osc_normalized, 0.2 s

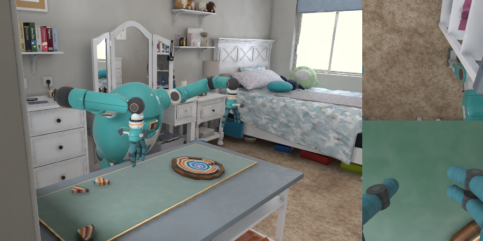R 481 -338 87, -1 1 -100, -50 87 1, 52, tips 0 -35 146, 12 34 147, -12 34 147. L 428 406 110, 0 0 -100, 0 -100 0, 126, tips 0 75 145, 12 -74 147, -12 -74 147. Base. Camera 1456 -1085 575, -67 70 -25, 71 70 2

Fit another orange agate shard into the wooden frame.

[-0.120, -0.307, 0.001, -0.012, -0.008, -0.169, 0.18, 0.000, 0.000, 0.000, 0.000, 0.000, 0.000, 0.000, 0.000, 0.000, 0.000, 0.000, 0.000, 0.000, 0.000, 0.000, -1.00, 0.000, 0.000, 0.000, 0.000, 0.000, 0.000, 0.000, 0.000, 0.000, 0.000, 0.000, 0.000]
